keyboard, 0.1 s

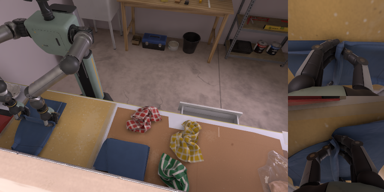R -845 1106 662, 0 100 0, 22 0 98, 6, tips 0 -11 144, 23 4 145, 0 12 146, -23 7 146. L -628 1105 617, 0 100 0, -21 0 -98, 6, tips 0 19 144, 23 0 146, 0 -4 148, -23 -2 145. Base. Camera 1979, 0 79 61, 100 -1 0

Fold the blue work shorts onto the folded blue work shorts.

R> r5 x6 L> r6 x6
